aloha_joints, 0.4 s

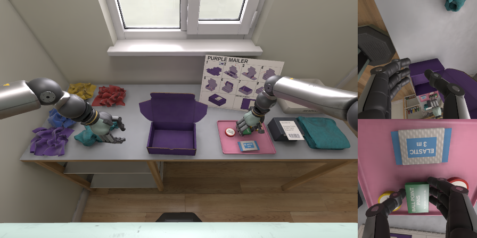R joints 79 43 -106 68 -65 2 20, 588 -368 789, 0 1 -100, -10 99 1, 45, tips 0 -32 145, 23 29 147, 0 31 146, -23 31 146. L joints 91 67 -106 114 -55 2 -59, 492 259 909, 15 -35 -93, 95 -20 23, 29, tips 0 24 145, 23 -23 147, 0 -23 147, -23 -23 147. Torso joints 760. Base. Head 0 52. Camera 131 0 1480, 61 0 -79, 0 -100 0
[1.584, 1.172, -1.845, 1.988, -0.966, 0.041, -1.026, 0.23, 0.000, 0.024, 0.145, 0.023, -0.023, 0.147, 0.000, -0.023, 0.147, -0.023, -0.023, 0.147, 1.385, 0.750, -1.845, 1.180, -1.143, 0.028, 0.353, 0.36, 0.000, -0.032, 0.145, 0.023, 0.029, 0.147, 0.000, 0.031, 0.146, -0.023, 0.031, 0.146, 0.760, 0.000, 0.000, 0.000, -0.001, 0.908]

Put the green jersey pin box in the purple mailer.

[1.584, 1.173, -1.845, 1.988, -0.966, 0.041, -1.027, 0.24, 0.000, 0.024, 0.145, 0.023, -0.023, 0.147, 0.000, -0.023, 0.147, -0.023, -0.023, 0.147, 1.497, 0.866, -1.775, 1.439, -1.247, -0.063, 0.480, 0.24, 0.000, -0.022, 0.142, 0.023, 0.025, 0.146, 0.000, 0.024, 0.145, -0.023, 0.025, 0.145, 0.761, 0.000, 0.000, 0.000, -0.003, 0.906]
